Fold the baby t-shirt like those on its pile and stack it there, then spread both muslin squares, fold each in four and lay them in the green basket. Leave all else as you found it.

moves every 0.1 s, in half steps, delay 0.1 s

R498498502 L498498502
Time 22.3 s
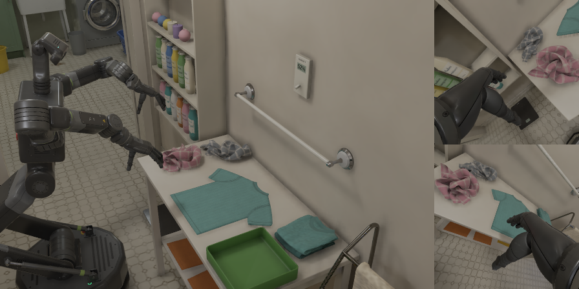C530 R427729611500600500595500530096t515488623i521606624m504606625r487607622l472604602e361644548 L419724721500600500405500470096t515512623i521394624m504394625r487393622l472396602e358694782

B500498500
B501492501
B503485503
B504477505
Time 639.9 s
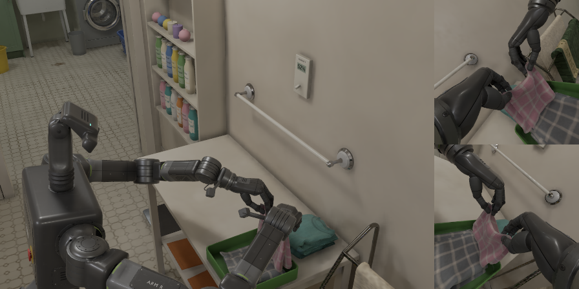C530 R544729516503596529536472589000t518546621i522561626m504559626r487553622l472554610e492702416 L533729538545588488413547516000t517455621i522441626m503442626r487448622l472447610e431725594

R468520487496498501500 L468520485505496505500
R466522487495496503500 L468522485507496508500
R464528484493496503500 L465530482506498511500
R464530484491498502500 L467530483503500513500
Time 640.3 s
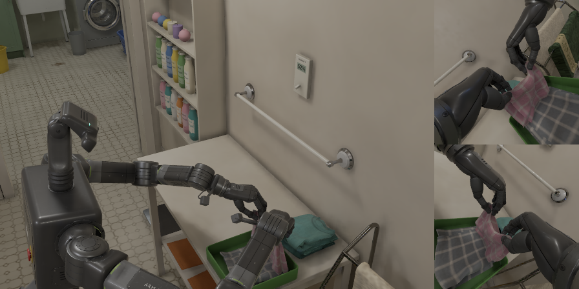C530 R537733513501596526535475590000t518546621i522561626m504559626r487553622l472554610e490703412 L527733535543590493411543514000t517455621i522441626m503442626r487448622l472447610e430727593

R464534486489500504500 L466532485501500515500
R466532487491500504500 L466532485501500515500
R477520491 L478520489
R491506496498500502500
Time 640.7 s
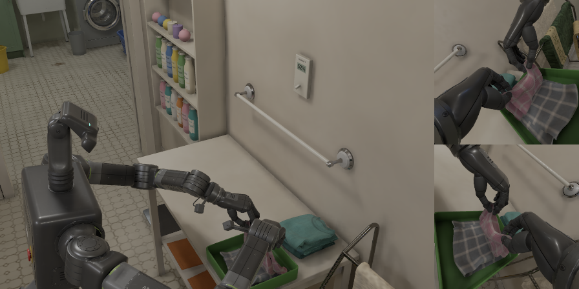C530 R530741509498598520535482592000t518546621i522561626m504559626r487553622l472554610e487704408 L519741532533594495407533514000t517455621i522441626m503442626r487448622l472447610e429730592

hold
hold
hold
hold
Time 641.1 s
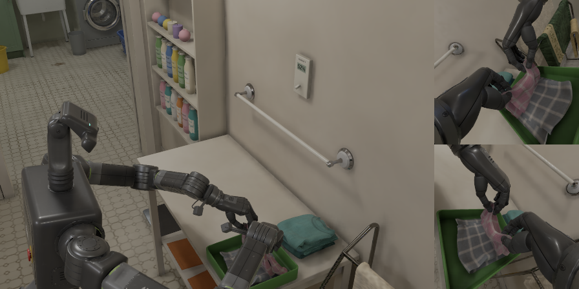C530 R530742509498598519535483592000t518546621i522561626m504559626r487553622l472554610e487704409 L519742531532594495407533514000t517455621i522441626m503442626r487448622l472447610e429730592

R483514494496500499500 L483514494502500509500
R468532487494500501500 L470532488503500515500
R461542484491500502500 L463542482502500519500
R461542484491500504500 L463542482502500519500
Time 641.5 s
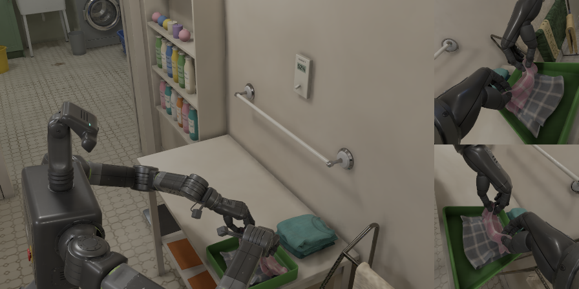C530 R525747507497599516535486593000t518546621i522561626m504559626r487552622l472554610e486705406 L514747529524597496404525515000t517455621i522441626m503442626r487448622l472447610e429731591

R462544484491500504500 L465542482504500519500e504504491
R464544484493500503500 L467542483504500519500
R468538487493500503500 L470538486503500517500
R474532488493500503500 L474532488503500515500
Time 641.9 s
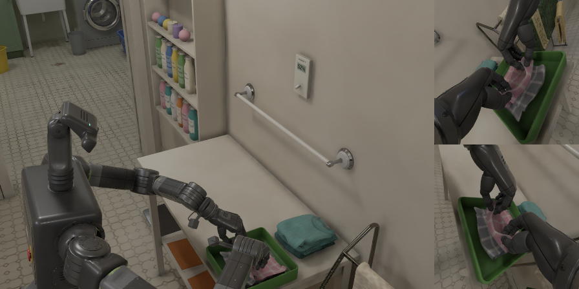C530 R518756504495599511536491593000t518546621i522561626m504559626r487552622l472554610e484706404 L508756526512599498402512515000t517454621i522441626m503442626r487448622l472447610e429732590

R479526492e497498495 L481526494502500511500
R483522494 L485522495500500508500
R488514498496500501500m500489495 L488516498501500506500
R492508498 L492508498501500504500
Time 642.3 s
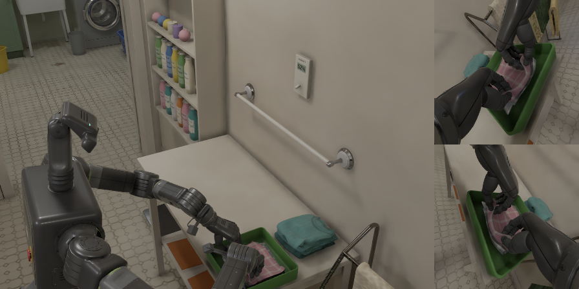C530 R515761502494599509536494593000t518546621i522561626m504559626r487552622l472554610e483706403 L504761524505600499401505515000t517454621i522441626m503442626r487448622l472447610e429734588

R496502499
R498500500498500500500
R498498500
Ri498480492 L498498502
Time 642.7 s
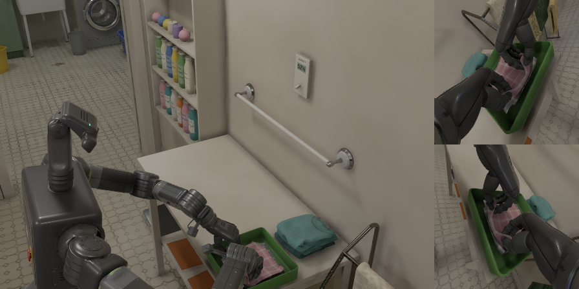C530 R514762502493600506536497593000t519546621i523561626m503558626r487552622l472554610e483706403 L504762524504600499401504515000t517454621i522441626m503442626r487448622l472447610e429735587

hold
Rt500517491i497482493m501491496l500501500 Lt501483492i498517493m501509496l500499500
R498500500t498506497i497489496m501495497r500504500l500504500 L498500502t499494498i499510497m501505498r500496500l500496500
Rt497490502i498499499m501502499r500507499l500505499 L498502502t498509502i500500499m501498499r500490500l500493500
Rt497483503i500503499m500506499r500512500l500508500 Lt498516503i501495499m500494499r500491500l500491500
Rt497483503i500505500m500507500r500508500 Lt498517503i500494500m500493500r500492500
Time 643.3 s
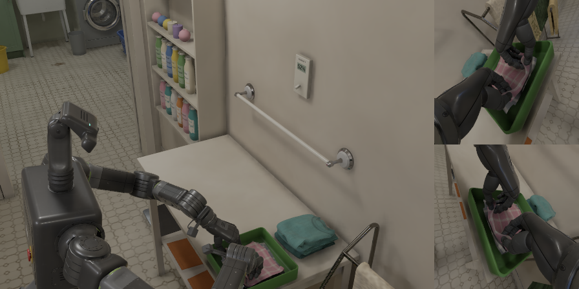C530 R514763501493600506536497593001t517544622i521560626m504558625r487556622l472557609e483707403 L504763524504600499401504515000t517457622i521441626m504441626r487444622l472443609e429735587

Rt499490501r500505500l500507500 Lt499510502m500496501r500495500l500493500
Rt500497500m500501500r500502500 Lt500503500m500499500
Rt500501500l500503500 Lt500499500
L496496499
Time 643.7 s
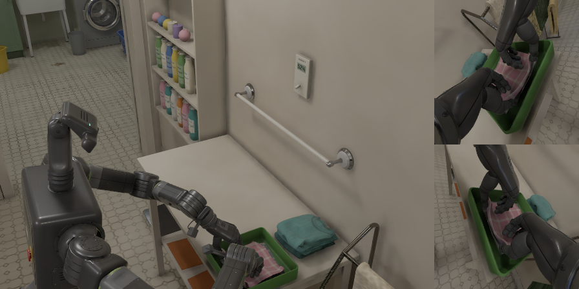C530 R514763501493600506536497593022t515528624i521565626m504565625r487564622l472566609e483707403 L504763524503600499401504515021t515472624i521436626m504435626r487436622l472434610e429735587

R496494501498500502500 L496494499500500502500
R494490501496500501500 L494488499501500504500
R492482498496500501500 L493482496501500504500
R492474498496500501500 L493474496501500504500
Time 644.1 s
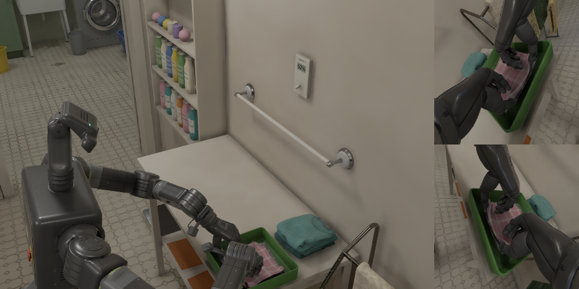C530 R513761501492600504536499593020t515529624i521565626m504565625r487565622l472567609e483706403 L503761523501600500401501515020t515471624i521435626m504436625r487435622l472433610e430734587

R494464499 L494464499
R498454502 L498454502498500498500
R502446502 L501446506498500491500
R507442504 L503442513499500487500
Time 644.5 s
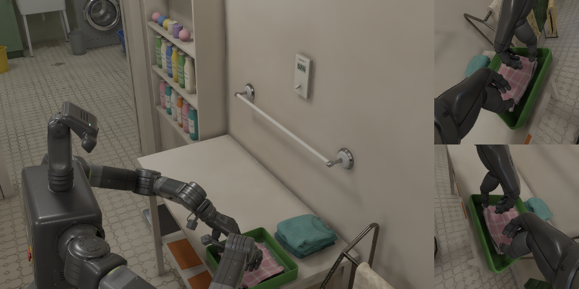C530 R513753501492600503536500593020t515529624i521565626m504565625r487565622l472567609e484703403 L503753523503600499401503515020t515471624i521435626m504436625r487435622l472433610e431731587

R515440507 L506440520499500485500e502476521
R519442506 L509442526497500485500
R521444506 L508446530497500485500
R518458504 L505460526498500489500
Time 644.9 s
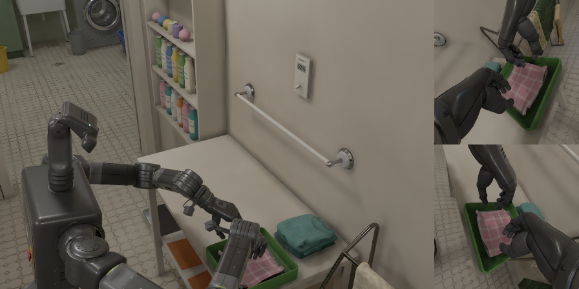C530 R517741502492600503536500593020t515529624i521565626m504565625r487565622l472567609e486700405 L505741528513599498402513515020t515471624i521435626m504436625r487435622l472433610e431727592

L501478513499500494500
hold
hold
hold
hold
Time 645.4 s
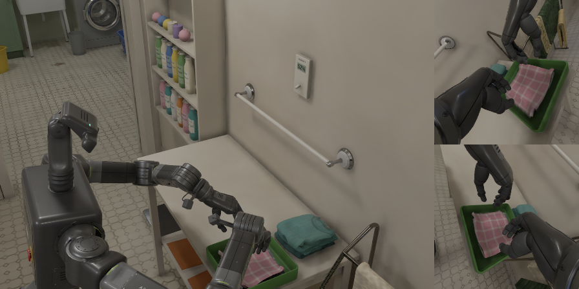C530 R519739502492600503536500593020t515529624i521565626m504565625r487565622l472567609e486700406 L506739530515599498402516515020t515471624i521435626m504436625r487435622l472433610e430726593

hold
R491494502502502498500t500496500i500503500m500503500r500504500l500504500 L487494514500502498500t500504500i500497500m500497500r500496500l501497500
R485490503505502497500t500497500r500503500l500503500 L477490524499502496500t500502500i500498500r500497500
R481486504505502497500t500494500i500506500m500506500r500506500l500506500 L469488530t500506500i500494500m500494500r500494500l500494500
R483486505503502496500t500498500i500502500m500502500r500502500l500502500 L469488530499500496500t500502500i500498500m500498500r500499500l500498500
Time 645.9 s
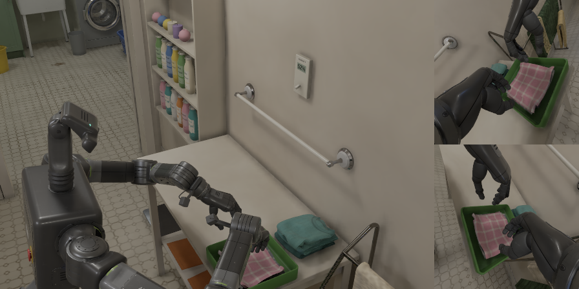C530 R517738503493600505537498593026t515526624i521567626m504567625r487568622l472570609e486700405 L503738533517598497403517516025t515473624i521433626m504433625r487432622l473430610e428726596

R483488503503504496500t500493500i500506500m500506500r500506500l500507500 L472488529t500506500i500494500m500494500r500494500l500494500
R483488503505504497500t500498500i500502500m500502500r500502500l500502500 L472488527498502498500t500502500i500499500m500499500r500498500l500498500
R483488503505502497500t500493500i500507500m500507500r500507500l500507500 L472488527498502498500t500507500i500494500m500494500r500493500l500494500
R483488505503502496500t500498500i500502500m500502500r500502500l500502500 L470490528499502496500t500502500i500498500m500499500r500499500l500499500
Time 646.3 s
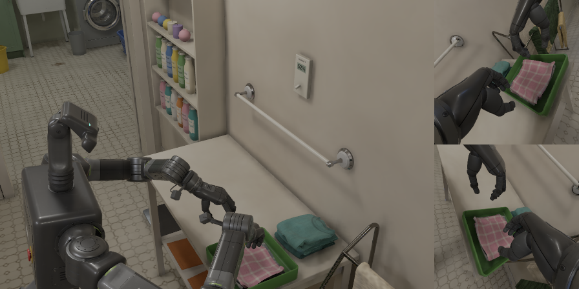C530 R514736503496600508539494592038t515521624i521573626m504573625r487574622l472576610e484699403 L497736539519598496403520517036t515479625i521428626m504427625r487426622l472425610e422727603

R483488505503504496500t500493500i500506500m500507500r500507500l500506500 L469488530t500506500i500493500m500494500r500494500l500494500
R483488503505504497500t501498500i500501500m500502500r500502500l500501500 L469488530501500496500t500501500i500499500m500498500r500499500l500499500
R483488503505502497500t501493500i500506500m500506500r500506500l500506500 L472488529501502496500t500506500i500494500m500493500r500494500l500494499e470494528
R481488502503502496500t500498500i500502500m500501500r500501500l500502500 L472490527t500502500i500499500m500499500r500499500l500499499e468494528
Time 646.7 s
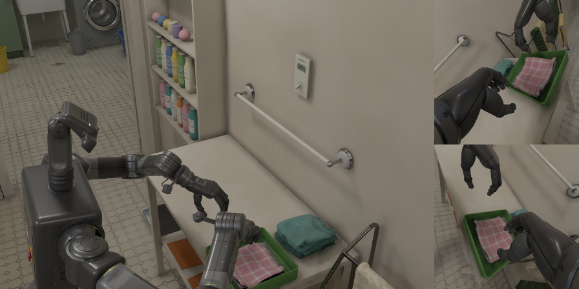C530 R511734504498599511541491591047t515516624i521577626m504578625r487579622l472580610e483699402 L491734545522597496404522517044t514483625i521423626m504423625r487423622l472421610e417728607

R483488505503502496500t500493500i500507500m500506500r500506500l501506500 L472488529498502498500t501507500i500494500m500494500r500494500l500494500e468494528
R483488505505502497500t500498500i500502500m500502500r500502500l501502500 L470490528498500498500t501502500i500499500m500499500r500498500l500498500
R483488503505504497500t500493500i500506500m500507500r500507500l500506499 L471488531499500496500t500507500i500494500m500494500r500494499l500494500
R483488503t500498500i500502500m500502500r500502500l500501499 L472488529499502496500t500502500i500498500m500498500r500498499l500499500
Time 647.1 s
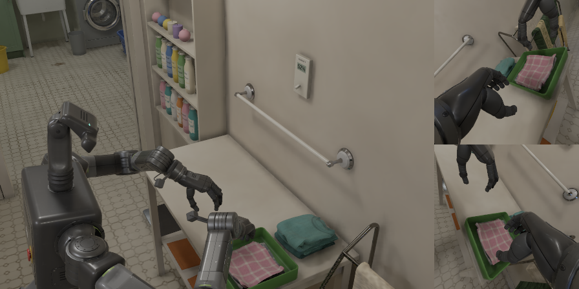C530 R508732505501599514542487590058t515511624i521583626m504583625r487583622l473586610e482699401 L486732550524597495405524518054t515488625i521419626m504418625r487418622l472416609e410727613

R483488503503502496500t500493500i500507500m500507500r500507500l500506498 L472488529499502496500t500507500i500493500m500493500r500493500l501497500
R483488505505502497500t500498500i500503500m500502500r500502500l500502500 L472488529t500502500i500497500m500497500r500498500l500498500
R483488503505504497500t500493500i500507500m500507500r500507500l500506498e494490491 L472488529498500498500t500507500i500493500m500493500r500493500l501496499
R483490503503504496500t500497500i500503500m500503500r500503500l500501500 L470490528499502496500t500503500i500497500m500497500r500497500l500497499
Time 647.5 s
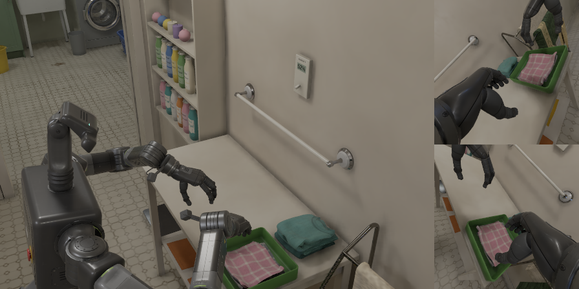C530 R505730505503599517544484588071t515504624i521590626m504590625r487590622l472592608e481697399 L480729557527596494406528518068t515494625i521412626m504412625r487411622l472411609e400726619

R483488503503502496500t500492500i500507500m500507500r500507500l500506498 L470490528t500508500i500492500m500493500r500492500l500492497
R483488503505502497500t500497500i500503499m500503500r501503500l500503499 L472490529500502498500t500504500i500497500m500497500r500497500l500496499
R483488503505504497500t500493500i500507499m500507500r501507500l500506497 L472488527499500496500t500508500i500493500m500492500r500492500l500493497
R483490503t500490498i500507499m500511500r500511500l500507496 L472488525499500496500t500511499i500490499m500489500r501492500l499492496
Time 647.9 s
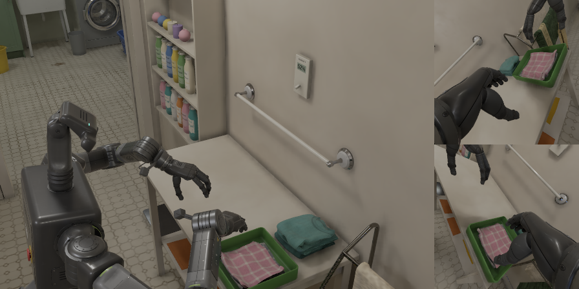C530 R502728506506598519545481587082t515498625i521595625m504595625r488596622l472596607e480697398 L475728562529596494406530520080t515501625i521406626m504406625r487405622l473405607e393725622

R487492501502502498500i500507500l500507496 L482492517t500510498i500490498m500489500r500489500l499492496
Rl499506497 Lr500493500l500495497
Ri500503499
L498500500
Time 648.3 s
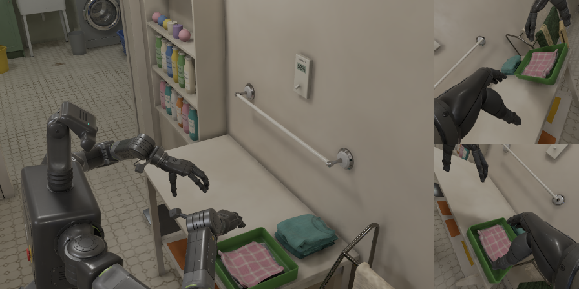C530 R501727506507598520546479586096t515489623i521604625m503606625r487606622l472602604e480697397 L472727565530595493407531519096t515512623i521395624m504394626r487393622l472397603e387724625

hold
Ri500501500
hold
hold
